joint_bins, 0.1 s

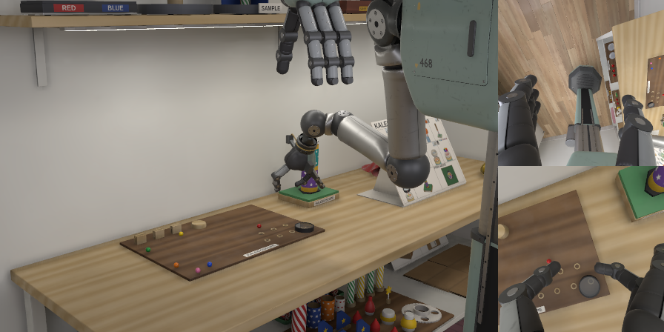R joints -11 -3 90 111 -59 -72 148, 105 -670 121, 9 -45 -89, -99 -11 -4, 49, tips 0 -40 139, 23 103 129, 0 26 130, -23 103 129. L joints 145 20 -120 104 -71 47 -102, 476 100 552, 0 0 -100, 0 -100 0, 126, tips 0 76 145, 23 -74 147, 0 -74 147, -23 -74 147. Torso joints 879. Base. Camera 894 872 634, -38 -89 -25, -92 39 0

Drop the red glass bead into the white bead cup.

129 136 112 115 138 120 131 75 128 130 127 128 128 128 128 126 128 128 128 128 129 128 128 127 127 129 127 255 128 128 128 128 128 128 128 128 128 128 128 128 126 128 128 128
